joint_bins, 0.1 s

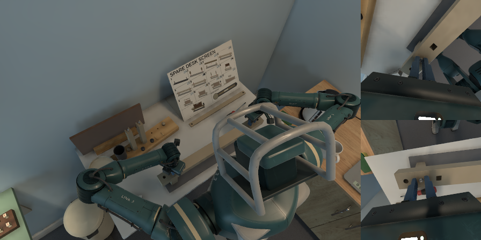R joints 15 86 -34 128 -104 78 35, 306 -360 137, 0 0 -100, -10 99 0, 19. L joints 95 35 -116 128 -101 70 -150, 315 110 137, 0 0 -100, -90 -44 0, 9. Torso joints 484. Base. Camera -21 291 1220, 42 -29 -86, -56 -83 0

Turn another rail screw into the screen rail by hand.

128 129 127 128 128 127 89 0 128 128 128 128 128 128 128 0 128 128 128 128
